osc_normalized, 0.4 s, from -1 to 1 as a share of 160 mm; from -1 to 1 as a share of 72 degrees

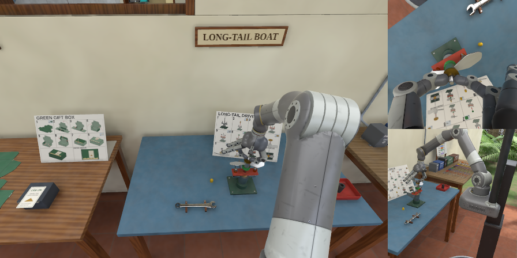R 648 -138 226, 4 6 -100, 53 85 7, 10, tips 0 -20 157, 30 121 160, 0 14 159, -30 118 163. Base. Camera 26 154 928, 78 -2 -63, -3 -100 0

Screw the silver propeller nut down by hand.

[0.002, -0.008, -0.001, 0.001, -0.001, -0.554, 1.00, 0.000, 0.000, 0.000, 0.000, -0.037, 0.026, 0.000, -0.006, -0.005, 0.000, -0.029, 0.024, 0.000, 0.000, 0.000]
